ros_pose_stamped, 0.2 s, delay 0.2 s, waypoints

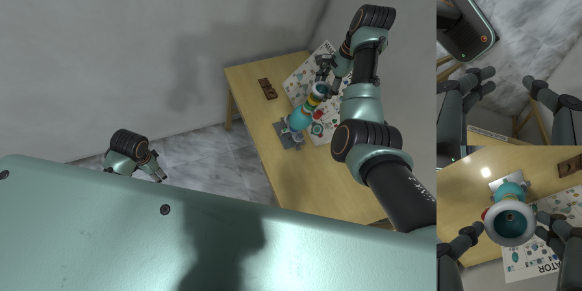R 650 -265 1067, 0 0 -100, 99 16 0, 70, tips 0 -43 145, 12 43 146, -12 43 147. L 271 279 918, 0 0 -100, 62 79 0, 36, tips 0 27 145, 12 -27 147, -12 -26 146. Base. Camera 112 12 1605, 41 8 -91, 20 -98 0
right_pose: {position: {x: 0.6499, y: -0.2646, z: 1.0666}, orientation: {x: -0.649, y: -0.761, z: 0.000, w: 0.002}}
right_gripper: {position: 0.0696}
right_thumb: {thumb_x: 0.0000, thumb_y: -0.0435, thumb_z: 0.1453}
right_index: {index_x: 0.0115, index_y: 0.0434, index_z: 0.1465}
right_middle: {middle_x: -0.0115, middle_y: 0.0430, middle_z: 0.1466}
left_pose: {position: {x: 0.2707, y: 0.2790, z: 0.9183}, orientation: {x: -0.327, y: -0.945, z: 0.001, w: 0.001}}
left_gripper: {position: 0.0363}
left_thumb: {thumb_x: 0.0000, thumb_y: 0.0269, thumb_z: 0.1450}
left_index: {index_x: 0.0115, index_y: -0.0266, index_z: 0.1466}
left_middle: {middle_x: -0.0115, middle_y: -0.0263, middle_z: 0.1464}
base: {forward: 0.0000, left: 0.0000, turn_left: 0.000}

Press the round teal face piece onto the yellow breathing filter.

right_pose: {position: {x: 0.6557, y: -0.2470, z: 1.1033}, orientation: {x: -0.649, y: -0.761, z: 0.000, w: 0.002}}
right_gripper: {position: 0.0907}
right_thumb: {thumb_x: 0.0000, thumb_y: -0.0546, thumb_z: 0.1453}
right_index: {index_x: 0.0115, index_y: 0.0534, index_z: 0.1465}
right_middle: {middle_x: -0.0115, middle_y: 0.0530, middle_z: 0.1466}
left_pose: {position: {x: 0.2708, y: 0.2784, z: 0.9185}, orientation: {x: -0.323, y: -0.946, z: 0.002, w: 0.002}}
left_thumb: {thumb_x: 0.0000, thumb_y: 0.0268, thumb_z: 0.1450}
left_index: {index_x: 0.0115, index_y: -0.0267, index_z: 0.1466}
left_middle: {middle_x: -0.0115, middle_y: -0.0264, middle_z: 0.1463}
base: {forward: -0.0003, left: -0.0005, turn_left: 0.000}
